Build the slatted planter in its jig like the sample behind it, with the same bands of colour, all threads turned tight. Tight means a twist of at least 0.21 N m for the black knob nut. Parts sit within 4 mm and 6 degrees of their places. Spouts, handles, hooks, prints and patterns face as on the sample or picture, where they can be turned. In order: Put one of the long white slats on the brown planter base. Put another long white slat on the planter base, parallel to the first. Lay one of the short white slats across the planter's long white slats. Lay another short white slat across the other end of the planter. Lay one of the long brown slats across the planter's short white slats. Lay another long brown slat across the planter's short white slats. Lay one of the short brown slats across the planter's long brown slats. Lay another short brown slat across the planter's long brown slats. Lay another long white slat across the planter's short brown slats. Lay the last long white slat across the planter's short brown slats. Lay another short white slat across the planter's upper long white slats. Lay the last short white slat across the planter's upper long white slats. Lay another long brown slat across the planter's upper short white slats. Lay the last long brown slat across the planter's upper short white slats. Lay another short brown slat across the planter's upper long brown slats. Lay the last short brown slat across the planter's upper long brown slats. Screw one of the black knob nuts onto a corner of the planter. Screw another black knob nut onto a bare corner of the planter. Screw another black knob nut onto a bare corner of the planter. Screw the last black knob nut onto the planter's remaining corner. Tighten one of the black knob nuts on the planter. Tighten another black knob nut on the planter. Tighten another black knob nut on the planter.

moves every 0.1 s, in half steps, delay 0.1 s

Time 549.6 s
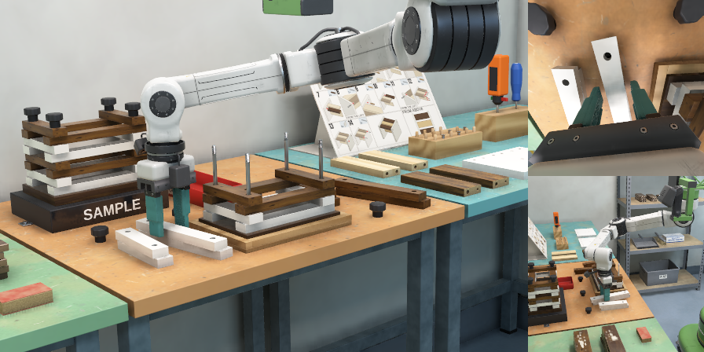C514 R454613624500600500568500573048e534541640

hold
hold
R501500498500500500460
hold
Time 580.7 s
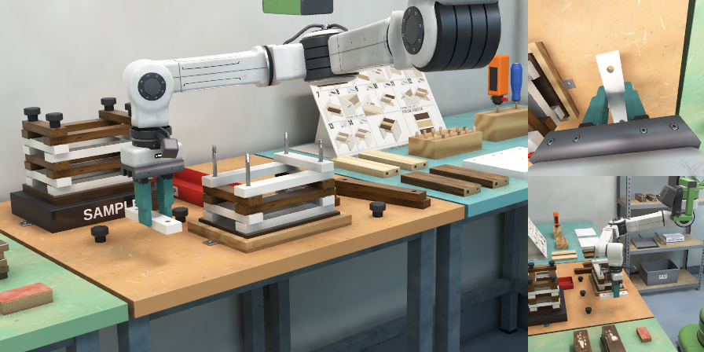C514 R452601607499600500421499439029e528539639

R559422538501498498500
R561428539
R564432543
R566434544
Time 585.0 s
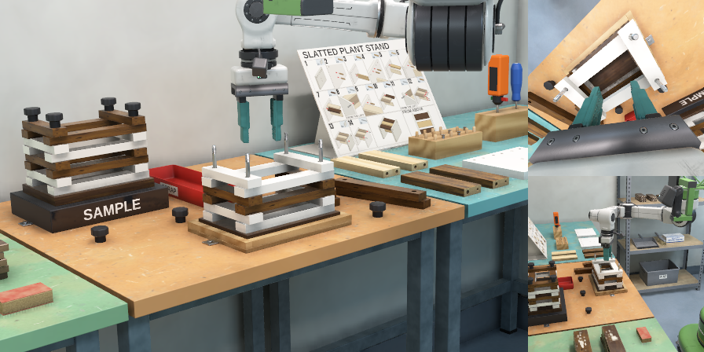C514 R496576640500600500402500482048e578527646

R532492530500538500500
R532492530500538500500
R531494532500540500500
R531494532500540500500
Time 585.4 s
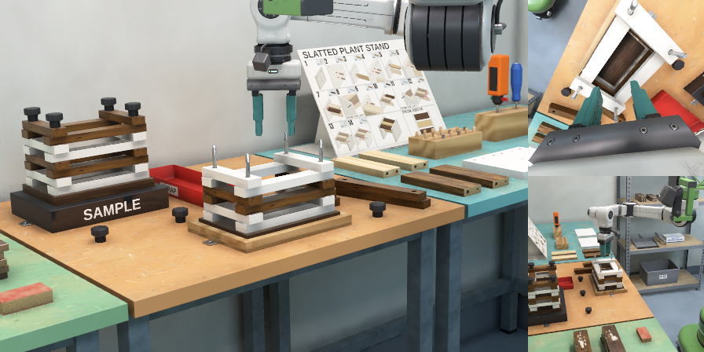C514 R503575647500600500400500510048e585526644

R532496530500538500500
R532496530500538500500
R532496530500538500500
R530496530501540498500
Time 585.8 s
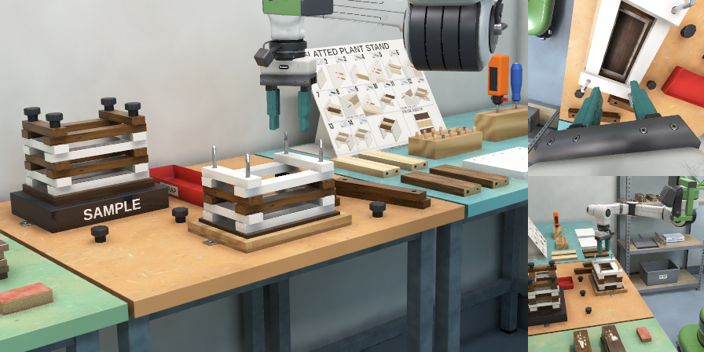C514 R510574653499600500407499537048e591525643

R530498530501540498500
R531500532500538500500
R533500533500538500500
R532500530500538500500
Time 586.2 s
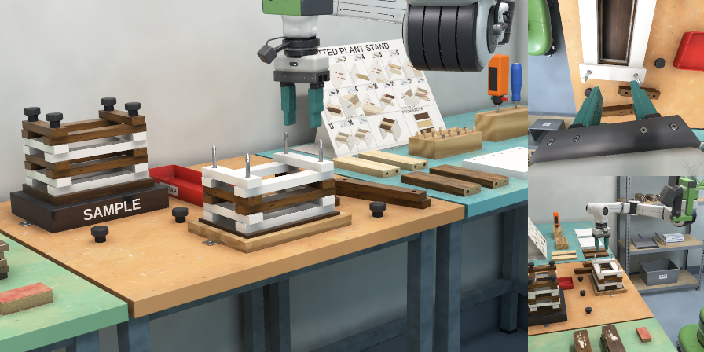C514 R516573660500600500422500562048e596525641

R532502530500540500500e519510491
R530504530500540500500
R530504531500538500500
R532504530500538500500
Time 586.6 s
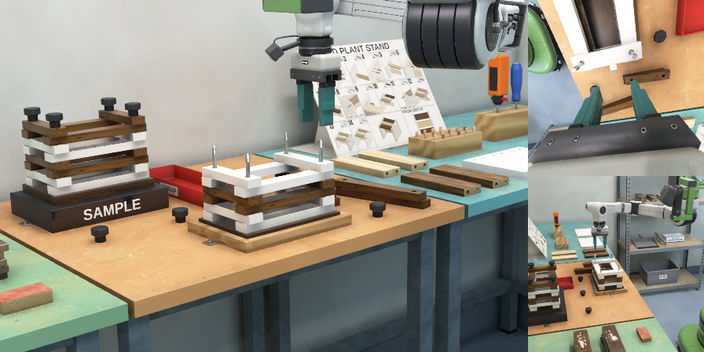C514 R523574666500600500442500582048e600526639

R532504530500538500500
R532506530500540500500
R530508531500540500500
R530508530500538500500
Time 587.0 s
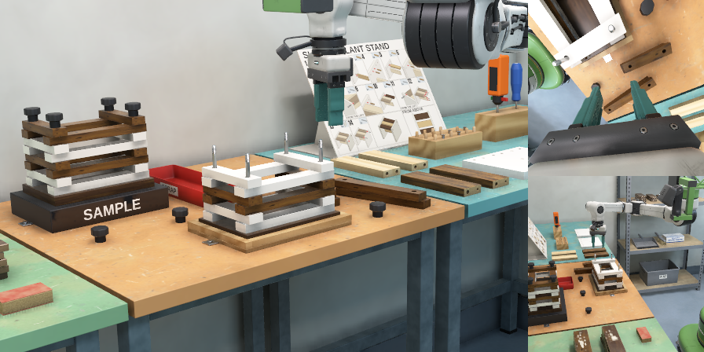C514 R529575673500600500467500594048e603526638

R530510530500538500500
R530512530503538499500
R530514530503540499500
R529516529500540500500
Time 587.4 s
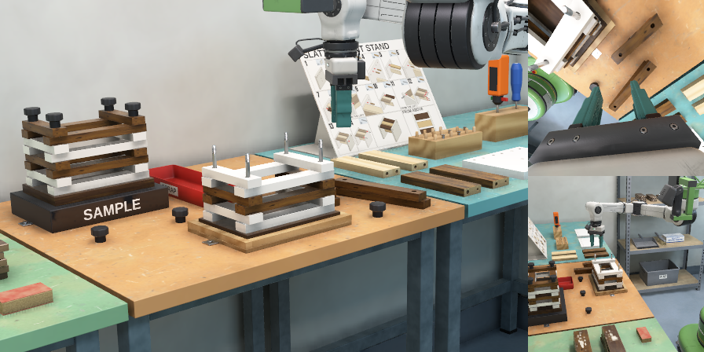C514 R536577679500600500495500600048e606527636

R529518527500538500500
R528520526500538500500
R528522526500538500500
R526526525500540500500
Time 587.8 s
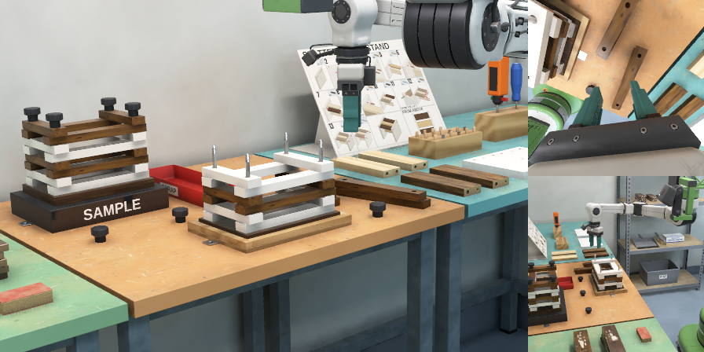C514 R542581685500600500523500597048e608529635

R523530522500540500500
R519534520500538500500
R518540519500536500500
R515548516501534498500e500532496
